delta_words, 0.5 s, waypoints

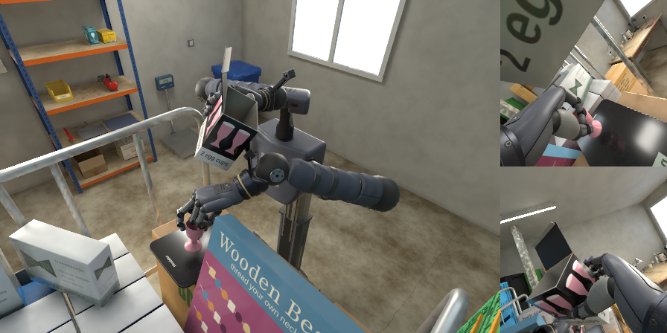R -43 315 623, -22 17 -96, -84 -53 10, 83, tips 10 -1 125, 26 99 126, 0 94 128, -19 95 124, -30 104 103. L -116 515 452, -39 90 -20, 89 42 18, 14, tips 14 -28 126, 20 -35 98, 3 -80 128, -8 -33 94, -18 -35 86. Camera 2071, 1 60 80, 100 -1 0

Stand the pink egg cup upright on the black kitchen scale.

R right 0 tipaway 0 close 14t500520501i501495501m501495500r499492501l502501500 L left 1 down 25 away 2 tipaway 1 cw 3 close 14t500485496i500504497m500504499r499500499l500500501
